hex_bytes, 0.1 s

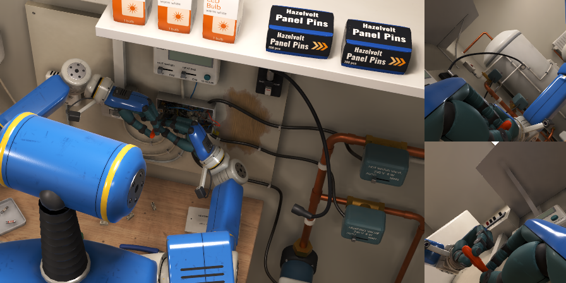R -50 1204 1227, -94 -12 31, 11 -99 -3, 0, tips 17 38 124, 16 55 126, 7 45 63. L -69 1197 1198, 52 84 -12, -82 54 20, 0, tips 18 -37 124, 17 -56 125, 6 -45 63. Camera 1515, 4 71 70, 100 -6 0

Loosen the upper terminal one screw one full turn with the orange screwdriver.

7FC7FE7FB85A7FF7F7FFF8008008008008008008008008007FA8067FC8517F6800FFF800800800800800800800800800
